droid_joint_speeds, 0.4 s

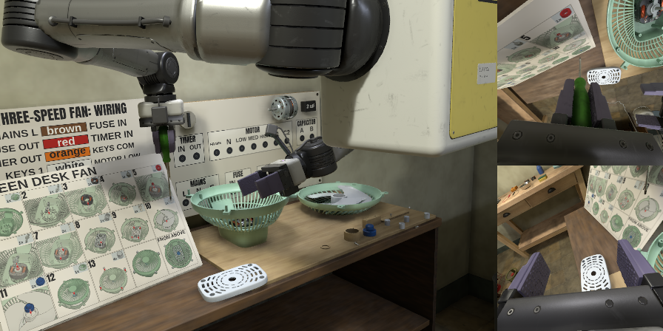R joints 62 35 -105 122 -27 -17 -84, 365 54 205, 22 94 -24, 95 -27 -18, 94. L joints 100 35 -107 98 96 -78 27, 543 162 294, 0 0 -100, -56 -83 0, 19. Torso joints 430. Base. Camera -314 591 431, 77 -60 -20, -62 -78 -6

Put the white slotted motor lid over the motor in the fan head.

[-0.01, -0.41, 0.05, -0.38, -0.83, 1.05, 0.94, 0.00, 0.00, 0.00, 0.00, 0.00, 0.00, 0.00, 0.00, 0.87, 0.003, 0.000, 0.000, 0.000]
